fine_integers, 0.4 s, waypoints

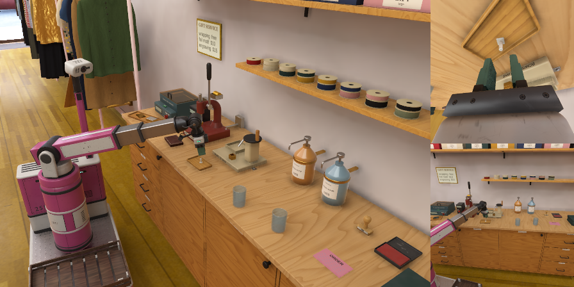R 316 739 75, 7 16 -99, -94 35 -1, 28. Camera 1902 103 983, -81 37 -45, 41 91 0
31609,73900,7514,-17023,24638,1389,2844

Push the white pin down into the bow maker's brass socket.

31707,73711,3306,-17241,24504,1386,2844
